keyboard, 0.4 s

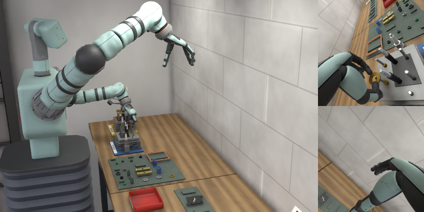R 61 292 1413, 0 100 0, 97 0 24, 81, tips 13 -10 103, 18 89 104, 3 90 105. L -173 759 2051, 0 100 0, -71 0 70, 11, tips 15 -22 91, 15 -54 92, 6 -38 53. Base. Camera 1756, -1 30 95, 100 3 0

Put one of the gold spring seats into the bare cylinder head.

L> a1 f23 s2 x11
